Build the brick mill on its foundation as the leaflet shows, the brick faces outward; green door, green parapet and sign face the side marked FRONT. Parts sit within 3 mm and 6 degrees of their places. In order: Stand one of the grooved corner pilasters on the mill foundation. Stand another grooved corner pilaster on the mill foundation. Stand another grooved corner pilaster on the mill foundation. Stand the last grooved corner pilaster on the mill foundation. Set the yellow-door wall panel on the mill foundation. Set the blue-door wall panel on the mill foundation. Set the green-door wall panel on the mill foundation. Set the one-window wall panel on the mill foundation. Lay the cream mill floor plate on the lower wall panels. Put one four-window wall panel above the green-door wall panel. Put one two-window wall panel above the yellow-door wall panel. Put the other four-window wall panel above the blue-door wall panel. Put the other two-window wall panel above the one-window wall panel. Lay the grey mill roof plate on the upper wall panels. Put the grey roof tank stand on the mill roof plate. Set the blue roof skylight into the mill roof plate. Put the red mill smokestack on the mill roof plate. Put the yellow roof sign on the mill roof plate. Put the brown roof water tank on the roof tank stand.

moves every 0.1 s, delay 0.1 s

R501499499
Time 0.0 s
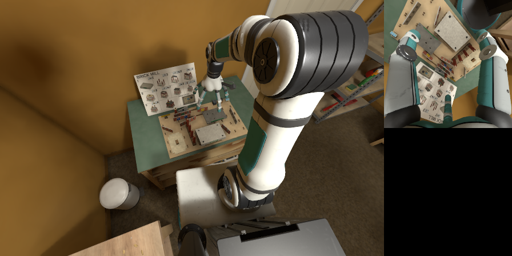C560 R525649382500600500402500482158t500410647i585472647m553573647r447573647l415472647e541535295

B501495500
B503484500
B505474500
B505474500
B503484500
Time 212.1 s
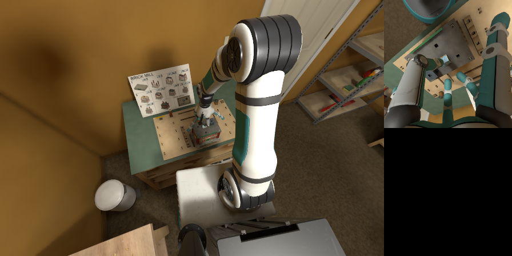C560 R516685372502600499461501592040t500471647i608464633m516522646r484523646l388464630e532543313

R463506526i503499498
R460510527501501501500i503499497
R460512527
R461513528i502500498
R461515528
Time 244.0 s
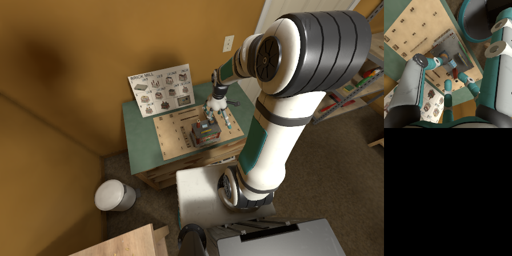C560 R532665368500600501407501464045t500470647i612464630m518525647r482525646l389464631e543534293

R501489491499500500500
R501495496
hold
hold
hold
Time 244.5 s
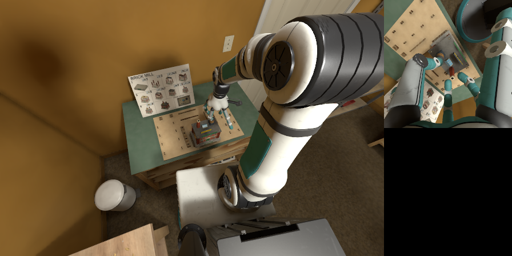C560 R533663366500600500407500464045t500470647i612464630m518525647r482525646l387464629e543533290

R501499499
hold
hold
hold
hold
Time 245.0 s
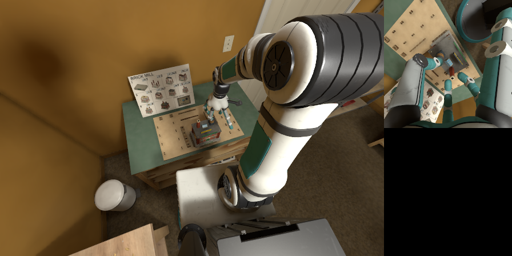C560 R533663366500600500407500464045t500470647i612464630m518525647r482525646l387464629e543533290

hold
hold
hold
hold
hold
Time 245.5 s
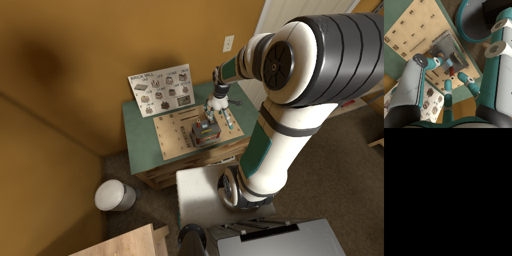C560 R533663366500600500407500464045t500470647i612464630m518525647r482525646l387464629e543533290

done
